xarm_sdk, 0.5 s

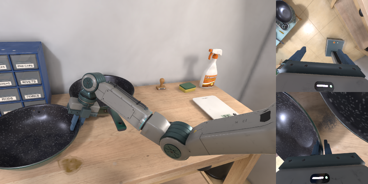R 772 -266 51, 24 32 -92, -56 -72 -40, 14. L 450 380 355, 0 0 -100, 0 -100 0, 110. Camera 343 140 555, 33 -80 -50, -90 -43 8
right.set_servo_cartesian([771.8, -265.7, 50.6, -156.3, 0.3, -37.8])
right.set_gripper_position(105)
left.set_servo_cartesian([450.3, 380.0, 354.6, 179.9, -0.1, 0.0])
left.set_gripper_position(850)

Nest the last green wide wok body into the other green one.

right.set_servo_cartesian([771.7, -266.0, 50.8, -156.2, 0.2, -37.8])
right.set_gripper_position(1)
left.set_servo_cartesian([450.3, 380.2, 354.5, 179.9, -0.2, 0.1])
